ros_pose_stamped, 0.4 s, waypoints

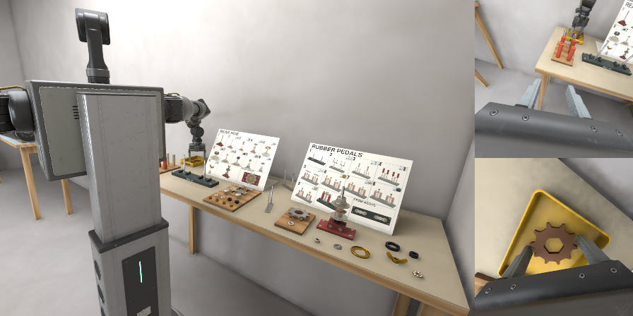R 487 -685 16, 0 0 -100, -56 -83 0, 89. L 440 -65 161, 25 -83 -50, -96 -29 0, 50. Base. Camera -823 232 488, 68 -68 -27, -70 -71 5
right_pose: {position: {x: 0.4874, y: -0.6854, z: 0.0159}, orientation: {x: 0.956, y: -0.293, z: 0.000, w: 0.000}}
right_gripper: {position: 0.0889}
left_pose: {position: {x: 0.4402, y: -0.0647, z: 0.1613}, orientation: {x: 0.695, y: -0.516, z: 0.402, w: 0.299}}
left_gripper: {position: 0.0498}
base: {forward: 0.0000, left: 0.0000, turn_left: 0.000}

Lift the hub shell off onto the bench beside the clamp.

right_pose: {position: {x: 0.4878, y: -0.6845, z: 0.0433}, orientation: {x: 0.957, y: -0.291, z: 0.000, w: 0.000}}
left_pose: {position: {x: 0.4405, y: -0.0646, z: 0.1612}, orientation: {x: 0.695, y: -0.516, z: 0.402, w: 0.299}}
